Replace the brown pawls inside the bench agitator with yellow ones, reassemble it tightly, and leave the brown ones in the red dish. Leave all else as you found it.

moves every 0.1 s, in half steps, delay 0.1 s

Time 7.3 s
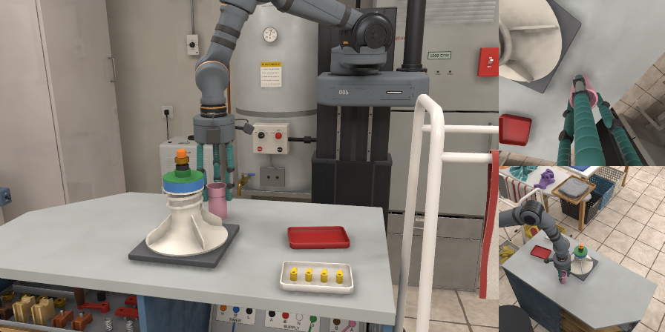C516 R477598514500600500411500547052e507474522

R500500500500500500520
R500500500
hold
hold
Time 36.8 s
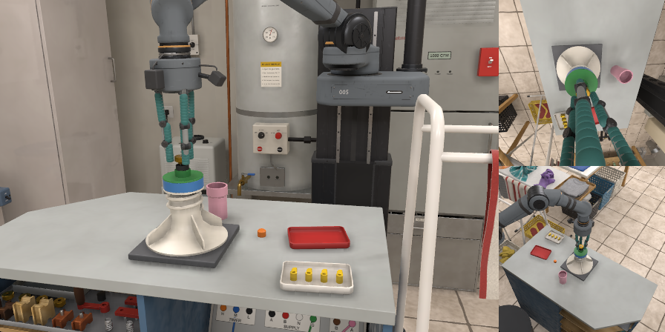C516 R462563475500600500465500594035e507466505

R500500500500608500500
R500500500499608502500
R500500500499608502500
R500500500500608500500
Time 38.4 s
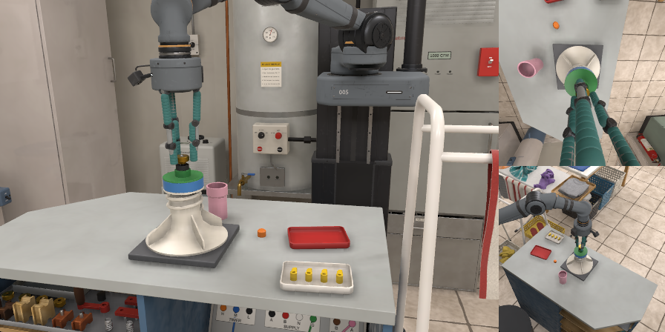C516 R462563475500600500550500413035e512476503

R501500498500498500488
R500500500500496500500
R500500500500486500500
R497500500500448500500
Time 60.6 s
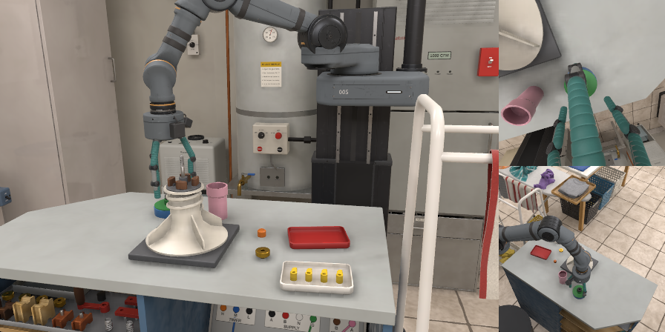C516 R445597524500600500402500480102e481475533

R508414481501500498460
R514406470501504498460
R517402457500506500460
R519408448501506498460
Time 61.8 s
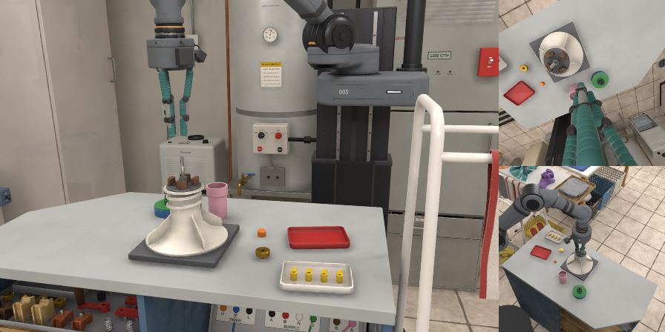C516 R460553490500600500400500491019e506454516

R543508422500506500500
R534520440498506499500
R516548467
R504572488
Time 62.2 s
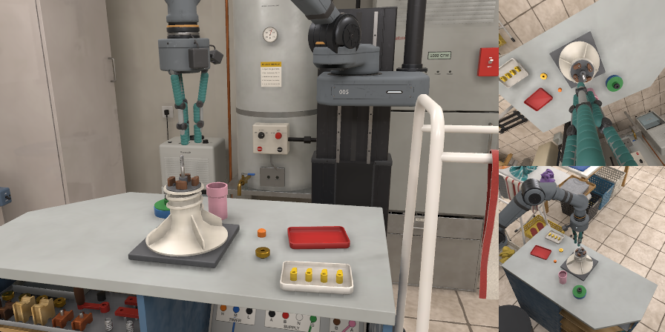C516 R468555475500600501400500496019e510457509

R500574497
R500560500
R500534500
hold
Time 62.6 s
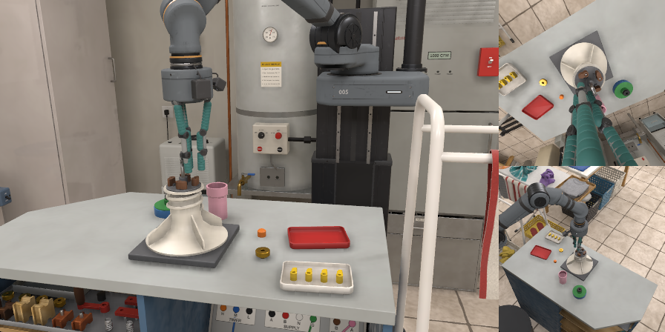C516 R469570474501600500400501496019e506464504

R499500502
hold
hold
R502502501
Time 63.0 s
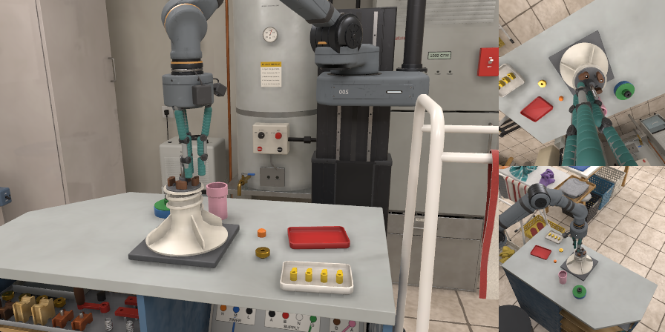C516 R468571474500600500400500496019e506464504

hold
R499504502
R499504502
R500504500
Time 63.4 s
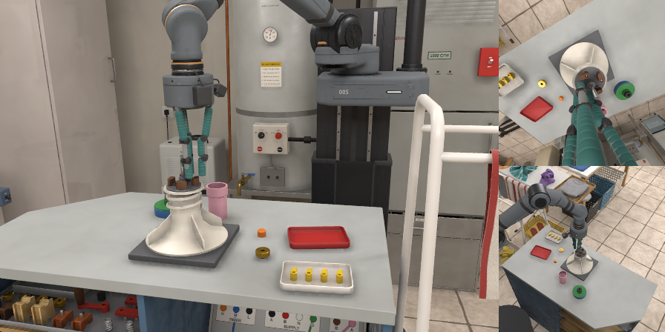C516 R468571474500600500400500496019e506464504

R500504500
R500508500
R500510500
R500510500
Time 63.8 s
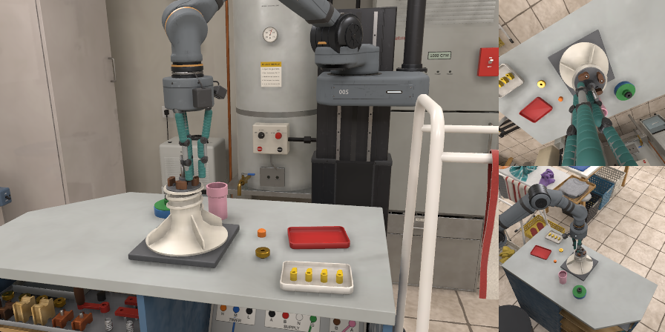C516 R468572474500600500400500496019e506465504

R501508498
hold
R501500496
R500500497
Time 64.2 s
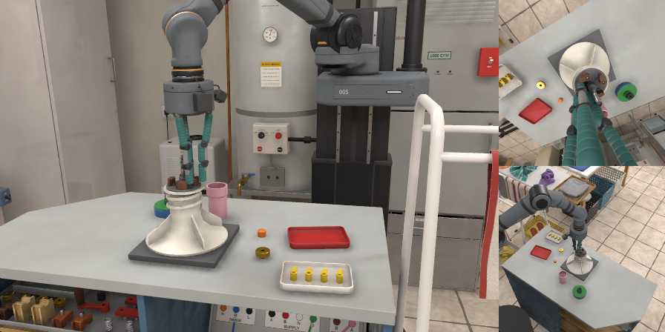C516 R469574474500600500400500496019e506466504

hold
hold
hold
R500500500500500500491
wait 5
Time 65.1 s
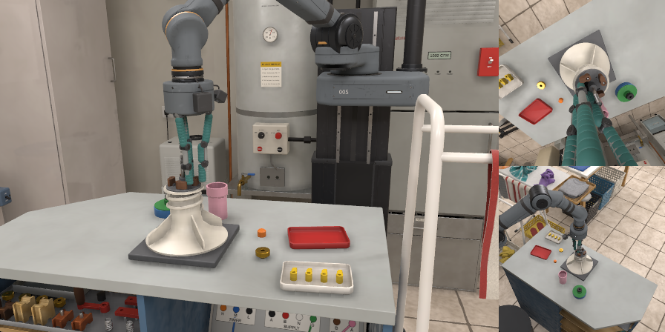C516 R469574474500600500400500496019e506466504

hold
hold
hold
R500500500500500500495
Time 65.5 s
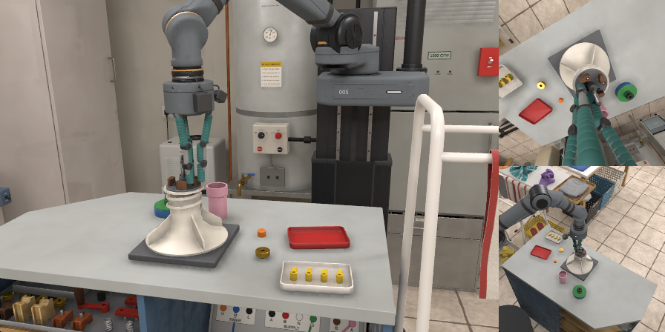C516 R469574474500600500400500496014e506466504

R500498500
R500488500
R500476500
R500458500
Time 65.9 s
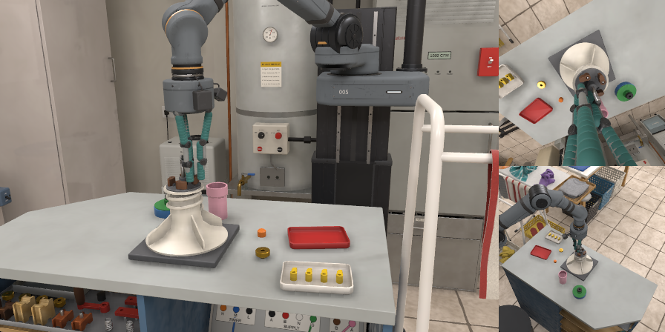C516 R469571474500600500400500496014e506464504

R500442500
R502426501
R504418501
R520434501
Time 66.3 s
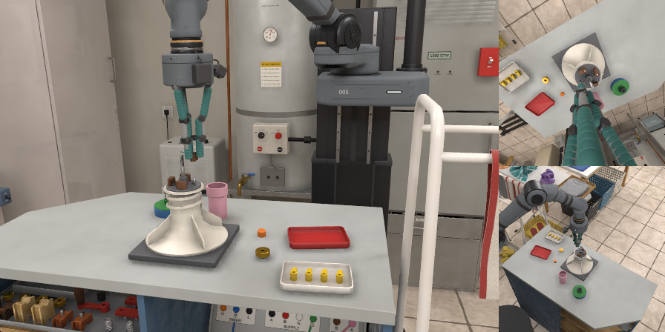C516 R469558474500600500400500496014e509459507

R541458500501498498500
R568486499501496498500e555470499
R585502500502496501500
R590516501502496501500
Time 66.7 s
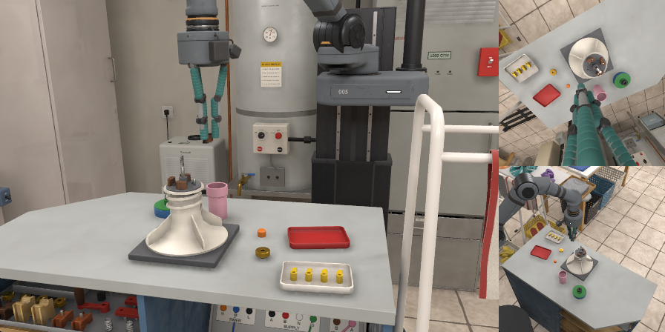C516 R480551474500600499400500494014e518451509

R587526501501496498500
R577540501501496498500
R572552500501496498500
R568562499501496498500
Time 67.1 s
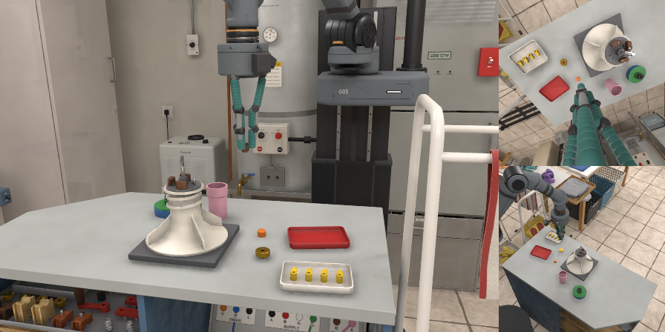C516 R500560474500600500400500491014e531447506

R564570498500496500500
R561578498500496500500
R561580498500496500500
R558580498500496500500
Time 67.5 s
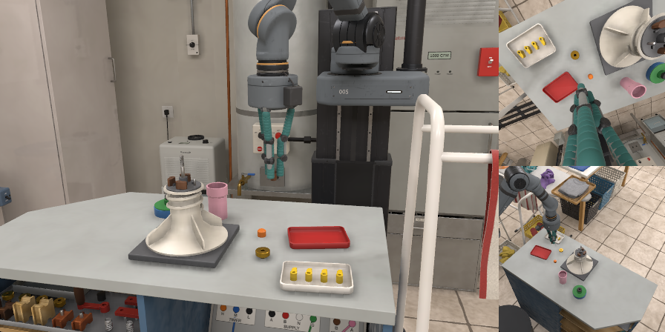C516 R512574474500600501401500488014e534451500

R558582498
R548586498498496499500
R537586499
R520574501
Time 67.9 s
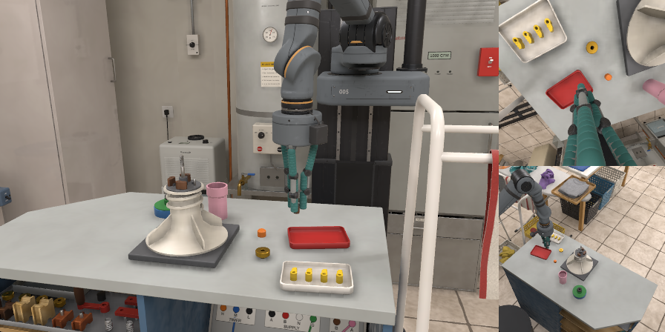C516 R524593473500600501401500485014e535462490

R507558501
R503530500
hold
hold
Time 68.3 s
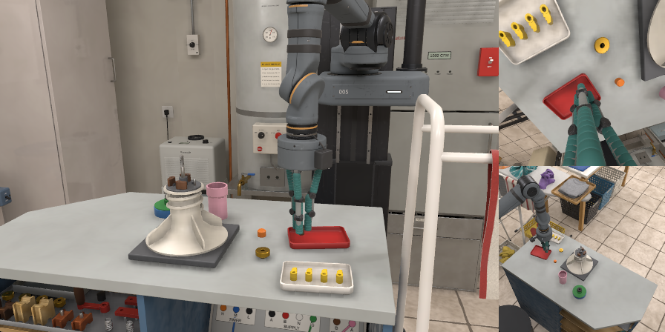C516 R525604473500600500401500485014e532472484

hold
R500516503
R499528504
R500526503
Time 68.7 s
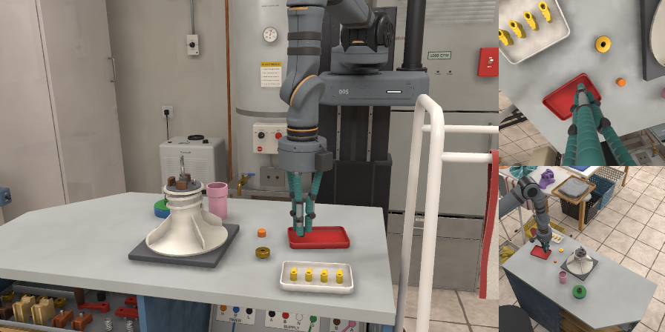C516 R525607474500600500401500485014e531475483

R500516503
hold
hold
R500502500
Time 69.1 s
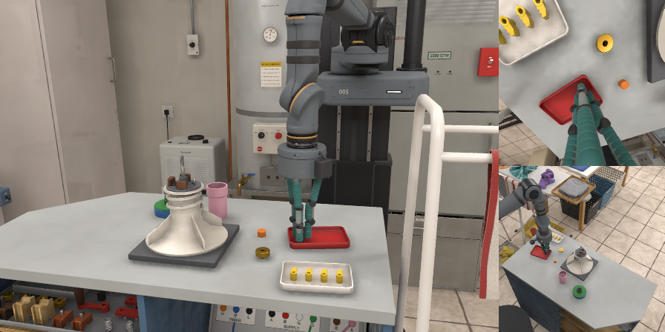C516 R525609474500600500401500485014e531477483

Re507502503
hold
hold
R500502500500500500510
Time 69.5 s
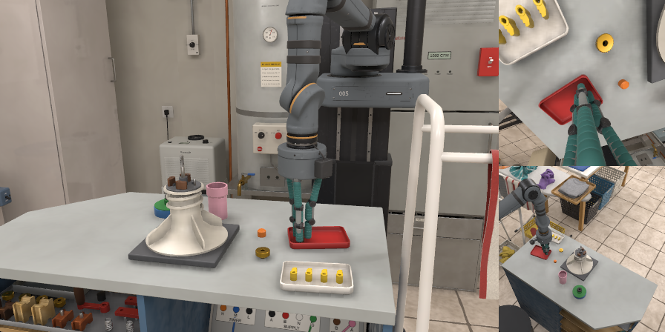C516 R526609474500600500401500485014e532477483

R500502500500500500503
R500498500
R500480497
R501462496
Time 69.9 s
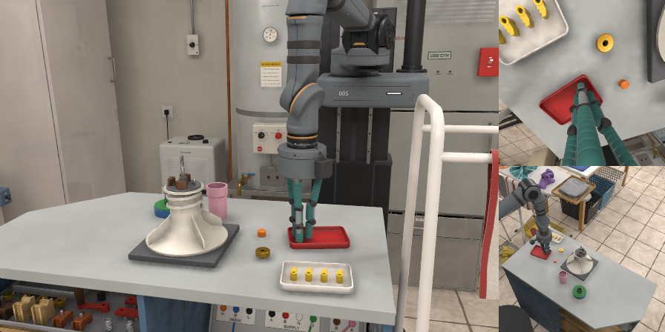C516 R525607474500600500401500485017e532475484

R499454489
R498454477
R497462462500496500500
R498474449500494500500
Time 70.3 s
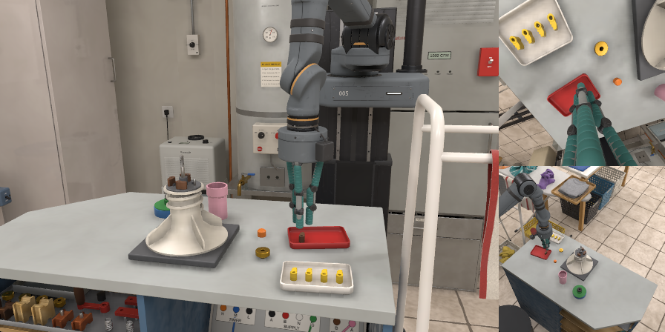C516 R525597469500600500401500484017e536468485

R497484431500494500500
R497492418500494500500
R498496408500494500500
R496496404500494500500
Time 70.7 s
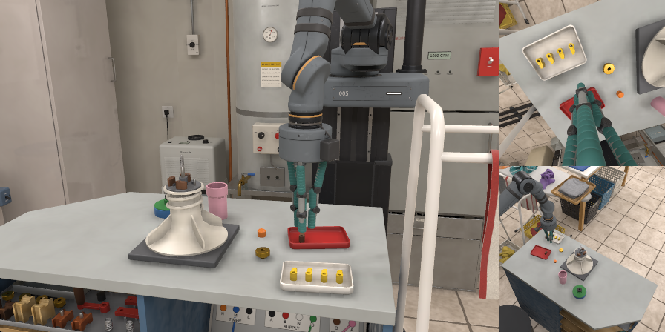C516 R525595455500600500402500480017e539470482

R495500414499494502500
R497510433497494500500
R498522452497494500500
R496532463
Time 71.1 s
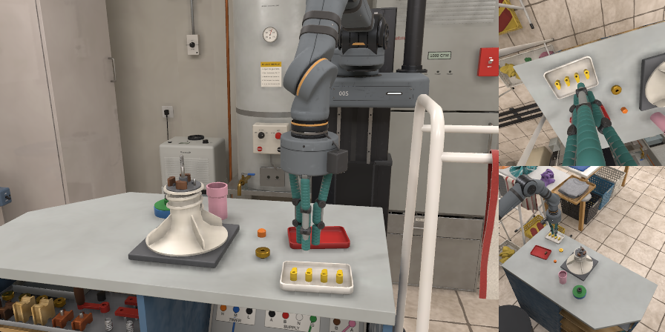C516 R524596438500600501403500476017e541478475

R497542475
R499544486
R499528494
hold
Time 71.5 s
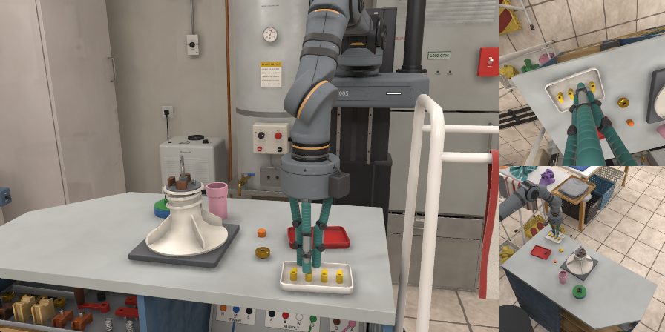C516 R524605433500600501403500475017e540488471

R500500500
hold
hold
R502502501
